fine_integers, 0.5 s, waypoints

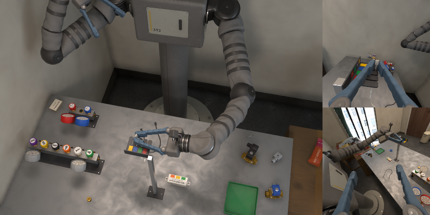R 269 -195 508, 43 74 -52, 86 -52 -3, 124. L 664 2 369, -3 -98 -17, -100 3 0, 8. Camera 1253 271 1617, -50 -15 -85, -21 98 -5
26853,-19524,50827,-20709,-11428,-11467,12400,66398,234,36903,13160,-13493,11018,809

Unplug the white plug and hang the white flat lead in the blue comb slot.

26851,-19523,50828,-20702,-11428,-11467,12400,67629,234,36943,13197,-13492,11027,43
